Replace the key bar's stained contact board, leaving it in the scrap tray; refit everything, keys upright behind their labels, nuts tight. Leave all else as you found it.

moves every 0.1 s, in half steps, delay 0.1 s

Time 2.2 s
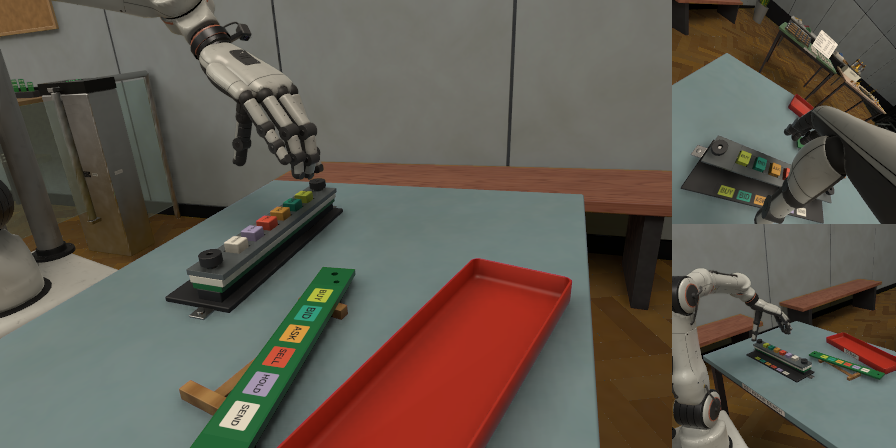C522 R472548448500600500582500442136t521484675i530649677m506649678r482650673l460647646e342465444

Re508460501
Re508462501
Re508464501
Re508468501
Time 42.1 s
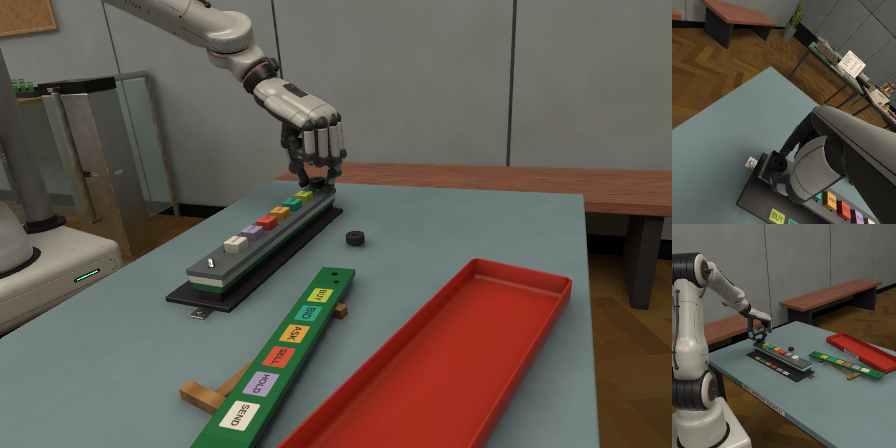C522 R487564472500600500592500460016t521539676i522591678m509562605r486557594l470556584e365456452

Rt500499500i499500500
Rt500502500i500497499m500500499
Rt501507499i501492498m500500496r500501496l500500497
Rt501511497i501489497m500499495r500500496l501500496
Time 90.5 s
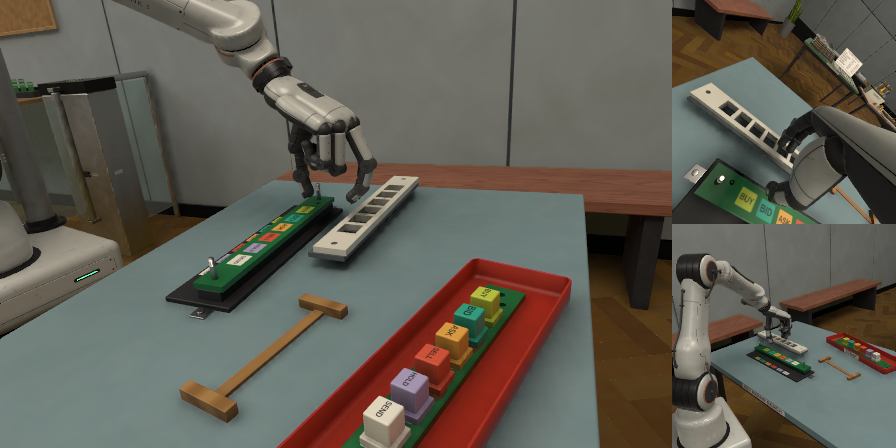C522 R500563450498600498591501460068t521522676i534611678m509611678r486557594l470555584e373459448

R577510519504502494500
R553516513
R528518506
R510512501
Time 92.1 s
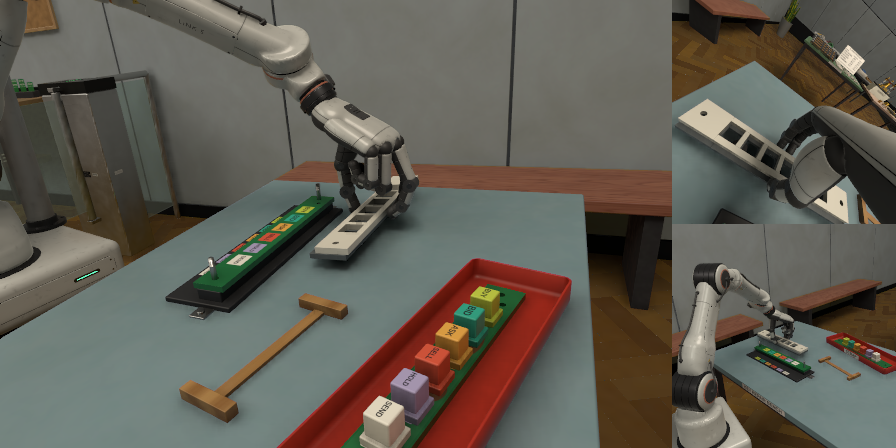C522 R513573453500600500590500457054t521528677i534603678m509603678r486557594l470555584e387466450

Ri500496500m500499500
Ri500496500
Rt500501500i500501500m500499499
Rt501506500i499500500m500497499r500500499l500500499
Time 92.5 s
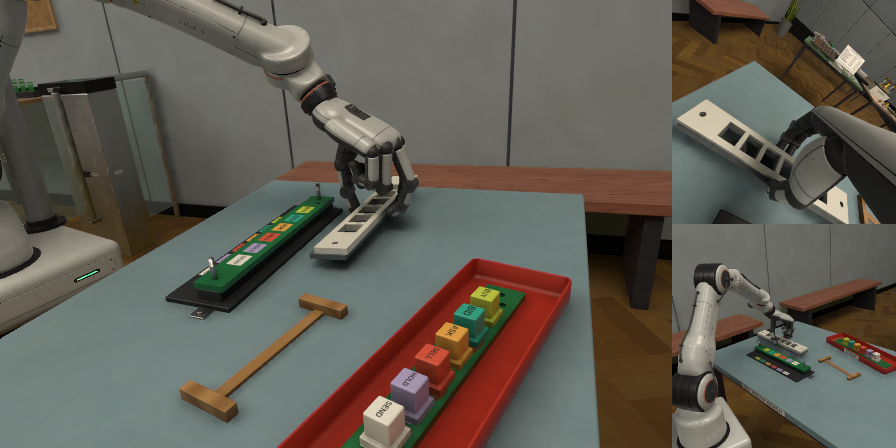C522 R513573453500600500590500457054t521526677i534600678m509601678r486557594l470555584e387467450

R496500500t501510499i499498500m500495499r500500496l501501497
Rt501512498i499495499m500494499l501501496
R498492500i500495499r500500496l501501496
R498478498t501512498i500494499m500493498r500500496l501501496
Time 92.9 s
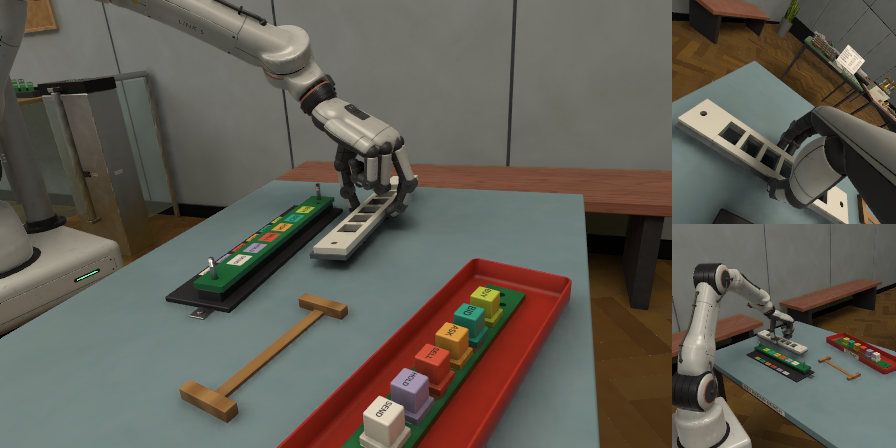C522 R513573453500600500590500457051t521528676i533601678m509600678r486557590l470556581e387466450

R494458498r500500496
R486440493t500511499r500501496l500501497
R465434484r499501496l500500497
R438440472
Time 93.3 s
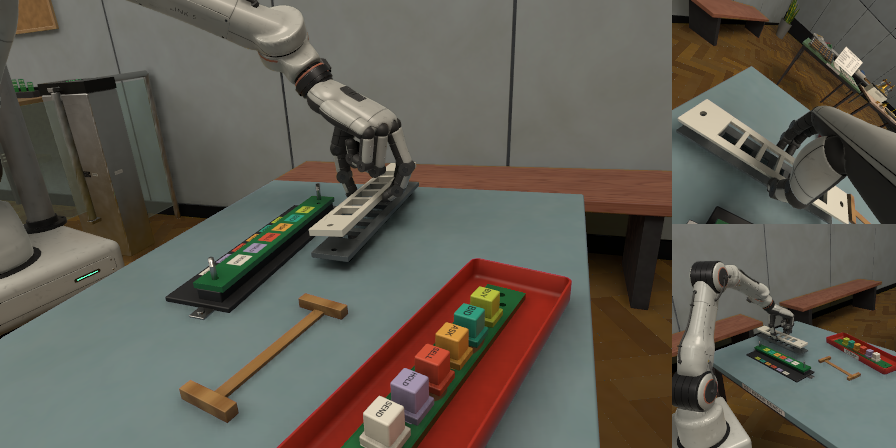C522 R510562451500600500590500457051t521528677i534600678m509600678r486558585l470557576e380462449

R418456463500498500500r499501496l500501497
R408474458
R403490456500498502500
R403498456500498502500r500502498l500501498
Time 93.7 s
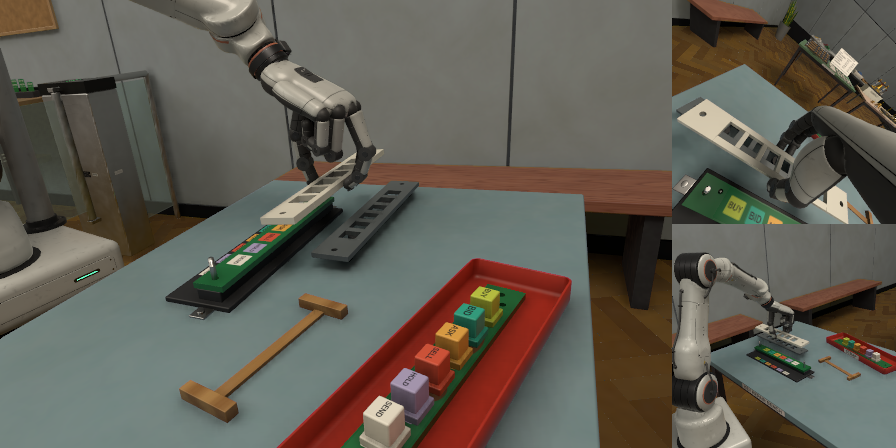C522 R491556443501600500591499458051t521528677i534600678m509600678r486558581l469558574e361454445

R406504458500498502500
R416510463
R440516472r500502499
R463520482
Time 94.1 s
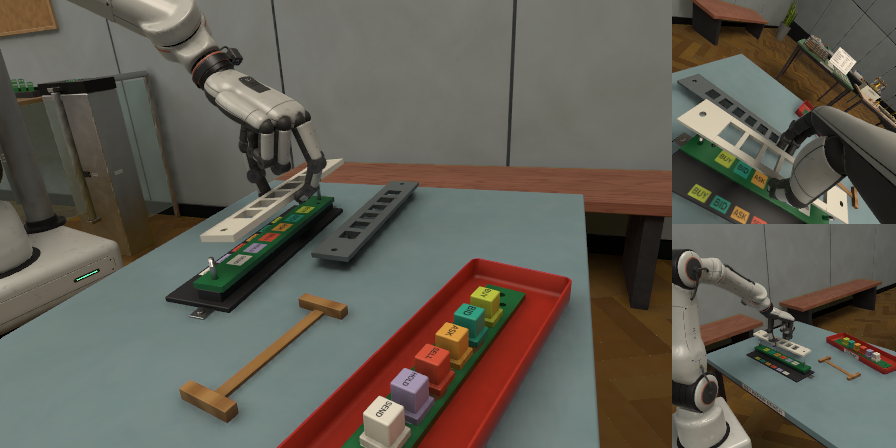C522 R474558435501600500591499459051t521528677i534600678m509600678r486560580l469559572e346452444

R483518491
R492512497
R498506500
hold
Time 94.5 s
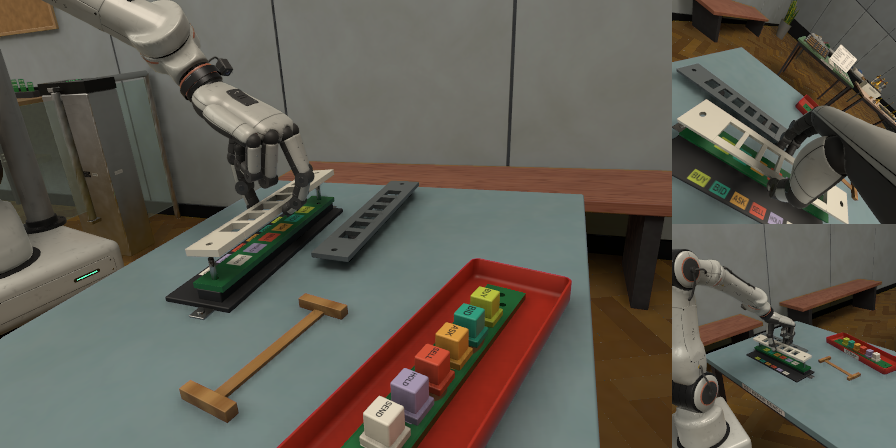C522 R472561434500600500591500459051t521528677i534600678m509600678r486561579l469559572e346451444

hold
hold
R494500500
hold
R494502500
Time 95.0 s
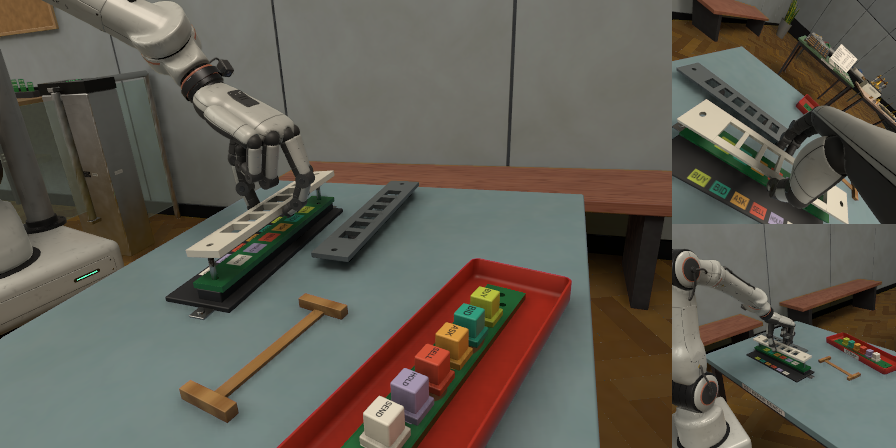C522 R471562434500600500591500459051t521528677i534600678m509600678r486561579l469559572e346451444

R496506498
R498508498
R498508498
R498506500
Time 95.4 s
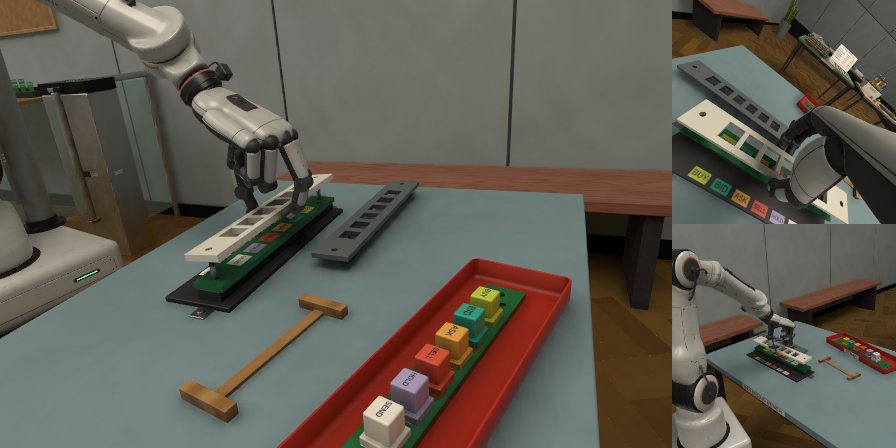C522 R471564434500600500591500459051t521528677i534600678m509600678r486561579l469559572e346452444

R498504500
R498504500
R498502498
hold
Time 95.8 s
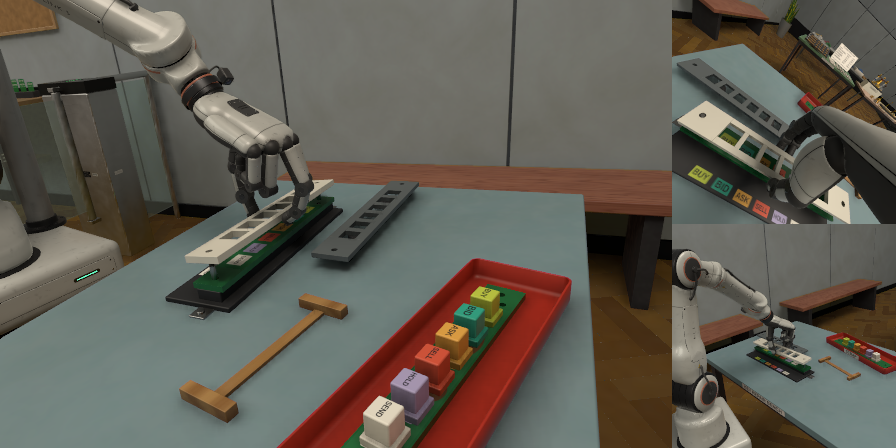C522 R471565434500600500591500459051t521528677i534600678m509600678r486561579l469559572e347452444

hold
R498498500
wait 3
R498502498
R498508500
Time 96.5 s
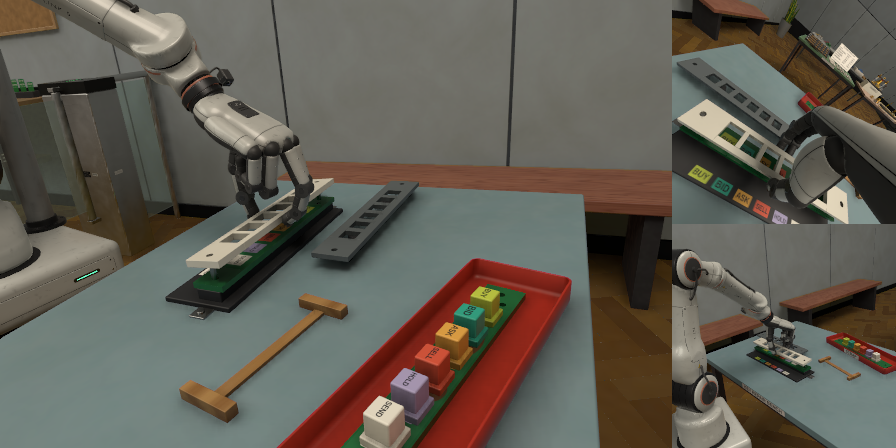C522 R471566434500600500591500459051t521528677i534600678m509600678r486561579l469559572e347452444

R498508500
hold
R498500498
R498500500
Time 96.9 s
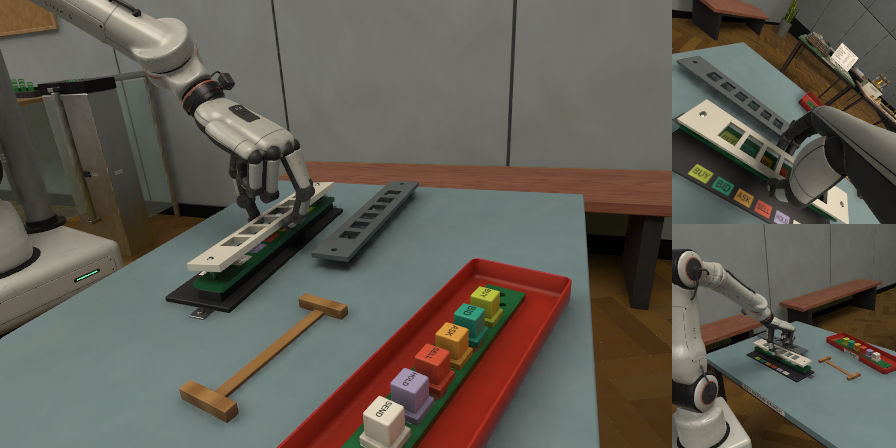C522 R471567434500600500591500459051t521528677i534600678m509600678r486561579l469559572e348452444

R498500500
R496500500
R496500498
hold
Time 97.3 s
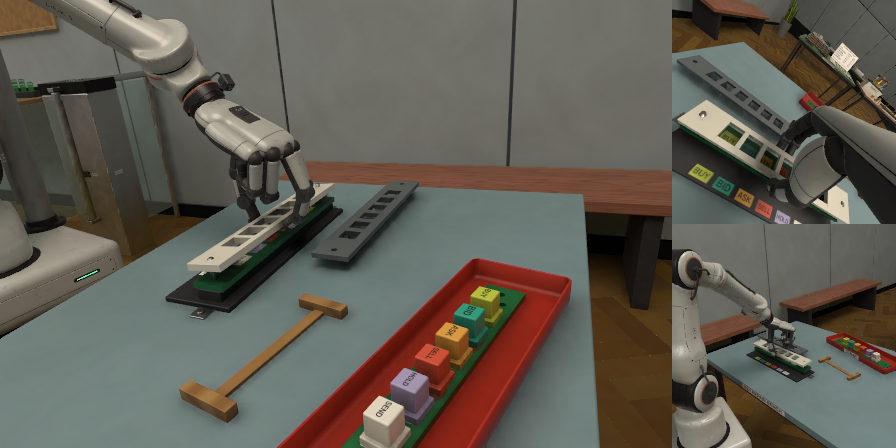C522 R471568434500600500591500459051t521528677i534600678m509600678r486561579l469559572e348452444

R498500498
R498504498
R498508500
R498508500
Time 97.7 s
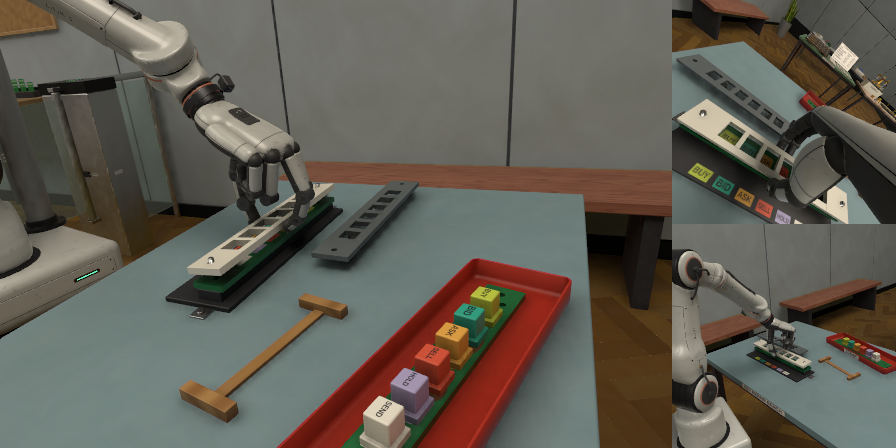C522 R471569434500600500591500459051t521528677i534600678m509600678r486561579l469559572e349452444

R498506500
R498504498i500495499m499494499
R498506498t500505499i500498499m500497499
R498508500t500499500i500501500m501500500
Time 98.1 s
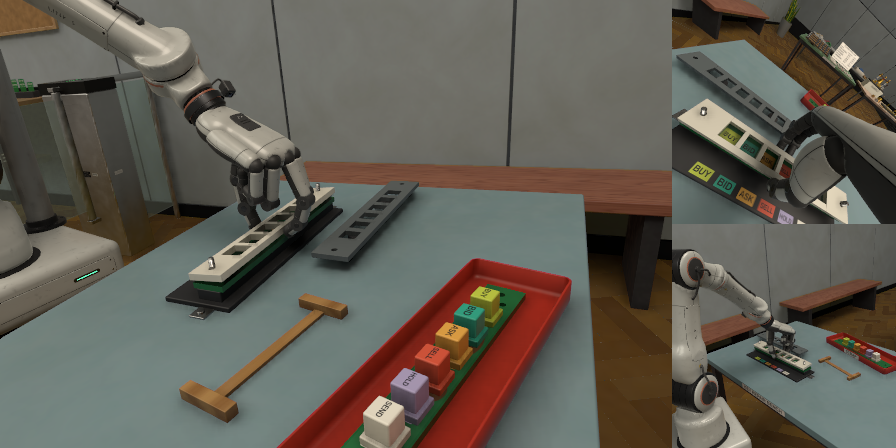C522 R471571434500600500591500459051t521528677i534600678m509600678r486561579l469559572e350452444

Rm500501500
R498500500t500498500i500502500m500502500
R498500498t500498500i500502500m500502500
Rt500497500i500503500m500503500
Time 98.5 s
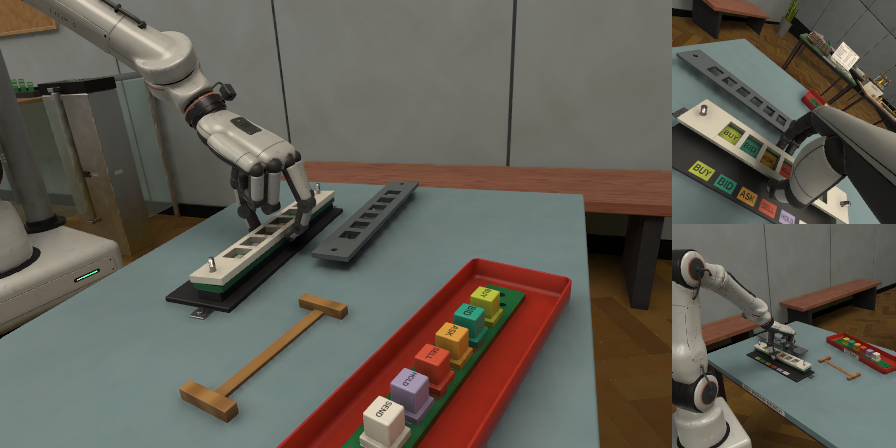C522 R471572434500600500591500459055t521526677i534602678m509602678r486561579l469559572e351452444

Rt500494500i500509500m500509500r500499502l500499502
Rt500496500r500497509l501497508
Rt500498500r500498506l501498506
R498496500r500498509l501498508
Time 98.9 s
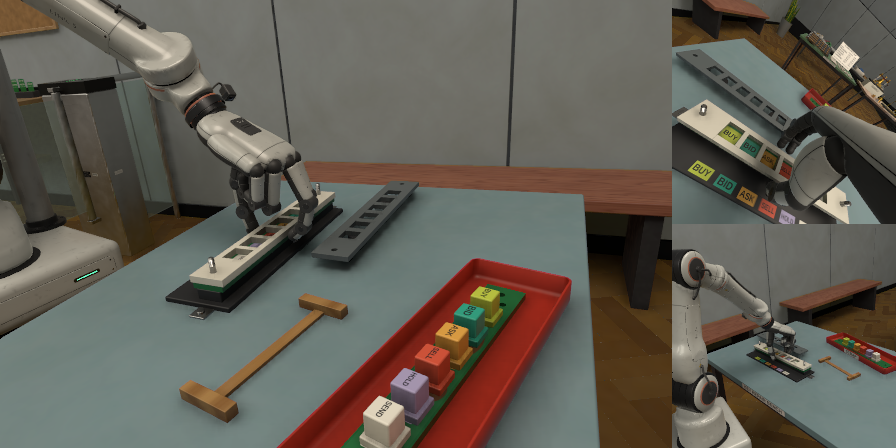C522 R471572434500600500591500459069t521521677i534611678m509611678r486559586l469557578e351452444

R498484500r500499507l501499506
R498470498
R506464474
R515466447l500500501
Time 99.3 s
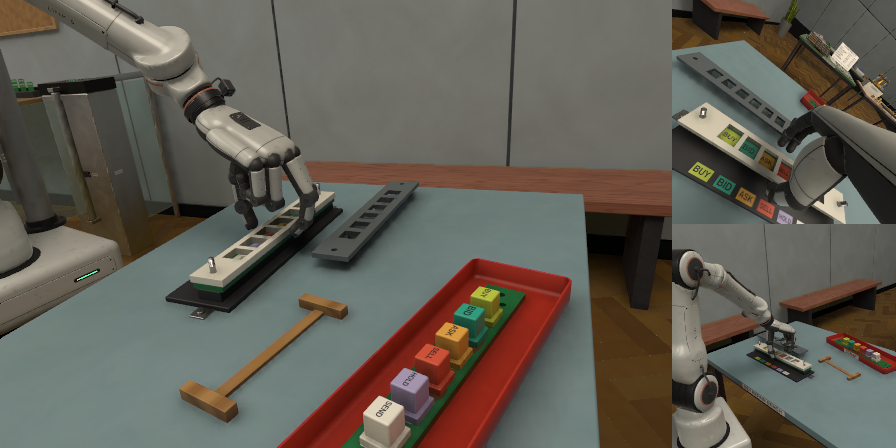C522 R471567432500600499591499459069t521521677i534611678m509611678r486558593l470556584e348452443

R518480443r500499501
R513490453
R506496472
R501498490
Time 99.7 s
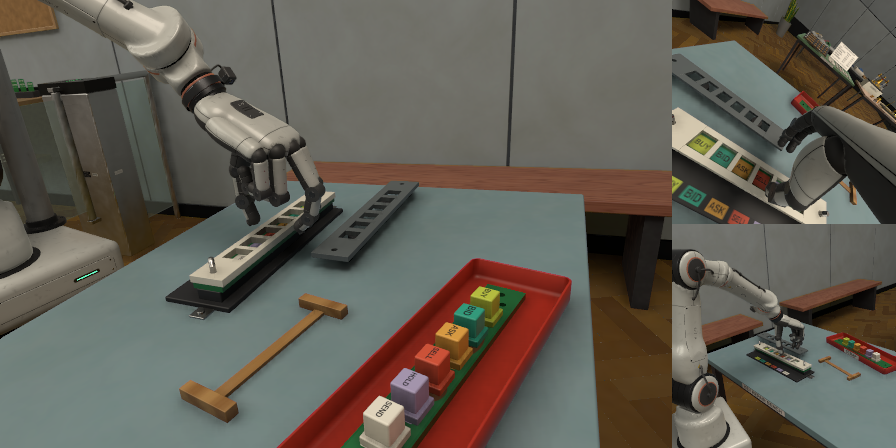C522 R475564422500600500591500459069t521521677i534611678m509611678r486557594l469555584e351452442

hold
hold
hold
hold
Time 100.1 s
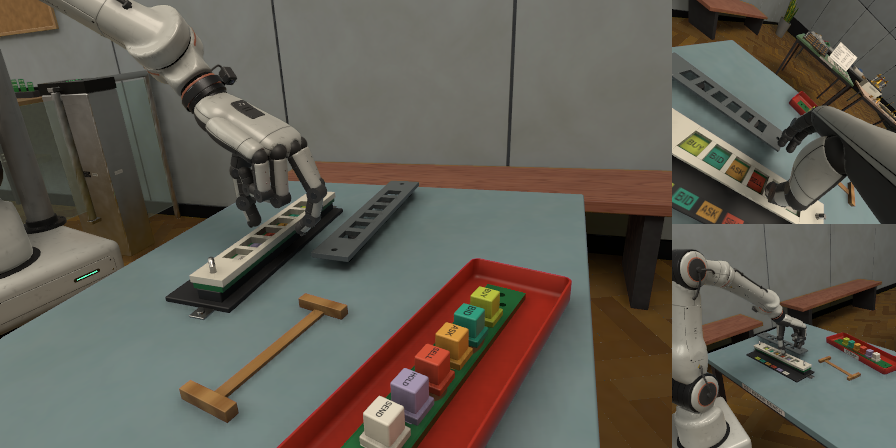C522 R475564422500600500591500459069t521521677i534611678m509611678r486557594l469555584e351452442

Ri499501500
Rt500494501i498509502m499488494
Rt500481502i494522502m498464474
Rt501473500i492526500m499453447
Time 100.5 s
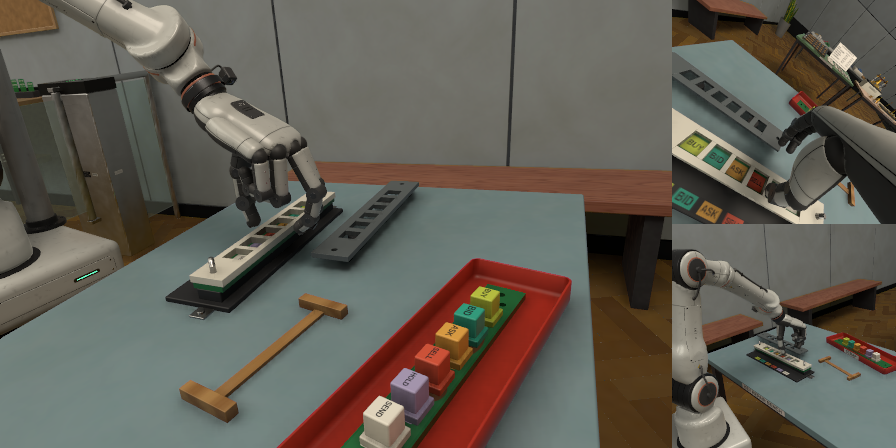C522 R475564422500600500591500459073t521514678i532621680m508596670r486557594l469555584e351452442

Rt501473498i492523498m500465439
Rt500480497i493517496m502486456
Rm501497483
Rm500500493
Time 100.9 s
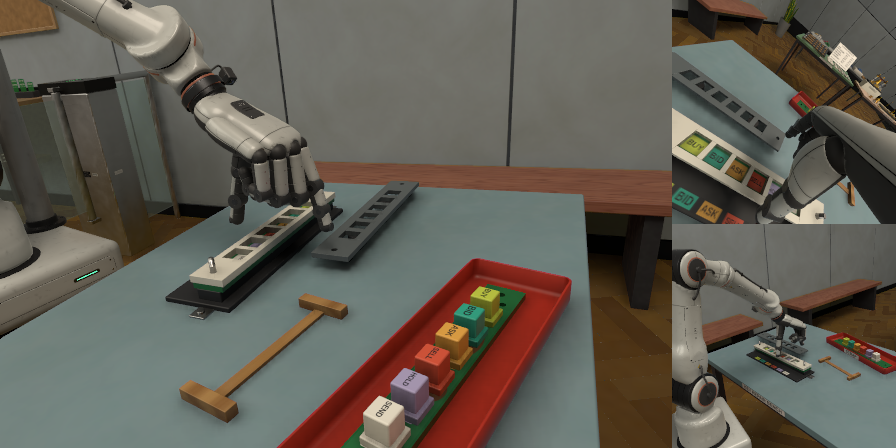C522 R475564422500600500591500459098t521485675i522648677m509561609r486557594l469555584e351452442

hold
R498494494t500508501i500496501
R503486484500502500500t500513502i500490502
R510482465t500515501i500489501
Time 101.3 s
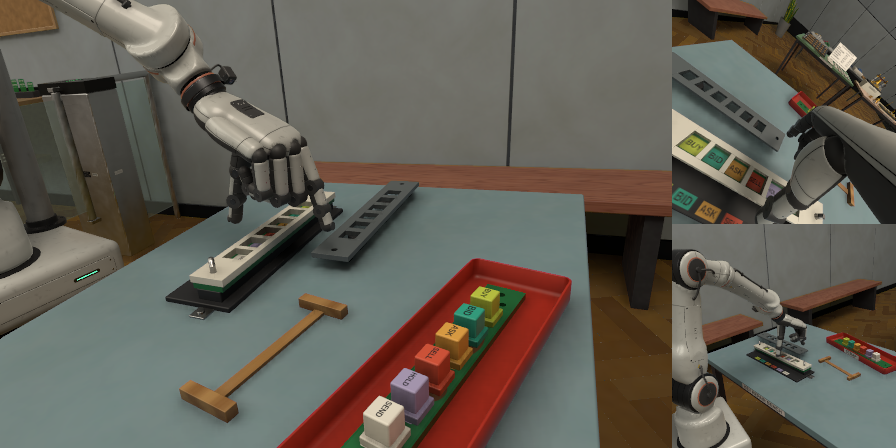C522 R475563421500600500591500459090t521491676i522644677m508561606r486557594l469555584e351452442

R518484435500504500500t500511500i500488500
R526488413500506500500t500509500i500488500
R530492402500506498500t500511500i500487500
R531496398500508498500t500514500i500486500
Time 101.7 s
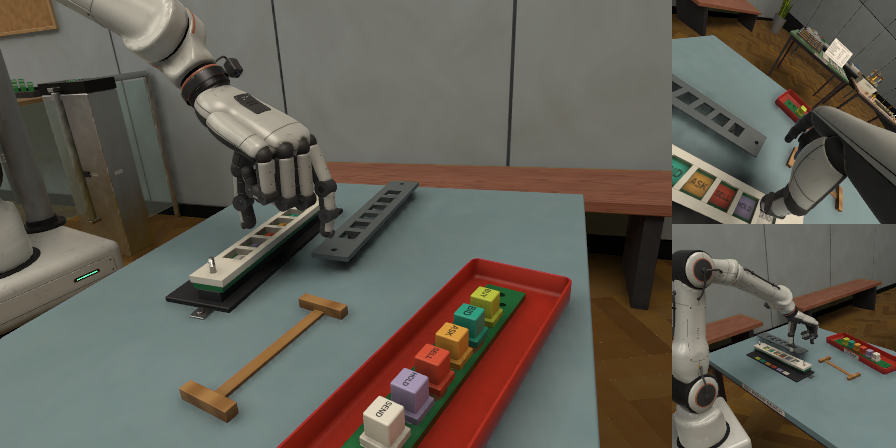C522 R481561404500600500590500456067t521506677i522627678m508561606r486557594l469555584e357454438

R529496396500508500500i500487500
R529496396498508500500t500510500i500487500
R531498396498510498500t500510500i500488500
R531498398498510498500t500510500i500488500
